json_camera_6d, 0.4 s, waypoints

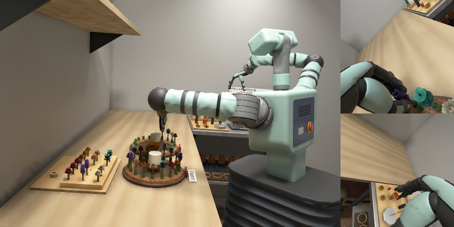R 394 -149 1627, -7 98 19, -72 -18 67, 81, tips 13 -10 103, 18 89 104, 3 90 105. L -41 81 1461, -4 96 26, 18 27 -95, 9, tips 13 -27 105, 20 -50 106, 5 -48 106. Base. Camera 454, 7 -98 -20
{"right": {"position": [0.394, -0.149, 1.627], "rotation": [-0.695, 0.090, -0.714, -0.716, -0.184, 0.674], "gripper": 0.081, "thumb": [0.013, -0.010, 0.103], "index": [0.018, 0.089, 0.104], "middle": [0.003, 0.090, 0.105]}, "left": {"position": [-0.041, 0.081, 1.461], "rotation": [0.984, -0.009, 0.180, 0.175, 0.268, -0.947], "gripper": 0.009, "thumb": [0.013, -0.027, 0.105], "index": [0.020, -0.050, 0.106], "middle": [0.005, -0.048, 0.106]}, "base": [0.000, 0.000, 0.000]}

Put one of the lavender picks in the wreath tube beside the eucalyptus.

{"right": {"position": [0.394, -0.149, 1.627], "rotation": [-0.695, 0.090, -0.714, -0.716, -0.185, 0.673], "gripper": 0.081, "thumb": [0.013, -0.010, 0.103], "index": [0.018, 0.089, 0.104], "middle": [0.003, 0.090, 0.105]}, "left": {"position": [-0.041, 0.074, 1.459], "rotation": [0.984, -0.009, 0.180, 0.176, 0.267, -0.948], "gripper": 0.018, "thumb": [0.013, -0.022, 0.105], "index": [0.020, -0.056, 0.106], "middle": [0.005, -0.054, 0.106]}, "base": [0.000, 0.000, 0.000]}
